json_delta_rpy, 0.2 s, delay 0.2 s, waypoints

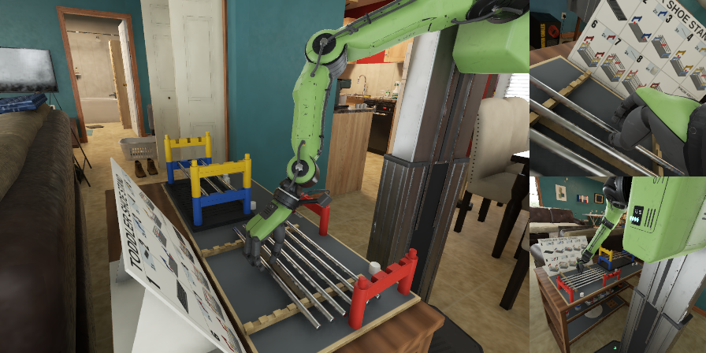R 66 -633 42, 0 3 -100, 18 -98 -3, 18, tips 15 31 124, 23 63 126, 6 63 125, -10 40 66. Base. Camera 564 -816 441, -89 31 -34, 32 95 3

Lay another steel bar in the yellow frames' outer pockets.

{"arm": {"position": {"x": 0.4, "y": -0.5, "z": -9.5}, "grip": 0.19, "thumb": {"thumb_x": -0.5, "thumb_y": -0.3, "thumb_z": 0.0}, "middle": {"middle_x": 0.0, "middle_y": 0.2, "middle_z": 0.1}, "ring": {"ring_x": 0.0, "ring_y": 0.0, "ring_z": -1.7}}, "base": {"forward": -0.1, "left": 0.0, "turn_left": -0.1}}
